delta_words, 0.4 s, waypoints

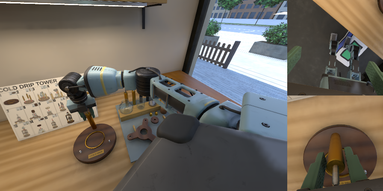R -292 426 363, 0 100 0, 89 0 45, 32. L -278 151 -62, 0 100 0, 64 0 77, 110. Base. Head -50 38. Camera 555, 0 62 79, 100 0 0

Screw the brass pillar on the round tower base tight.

R down 1 ccw 26 close 16 E500500
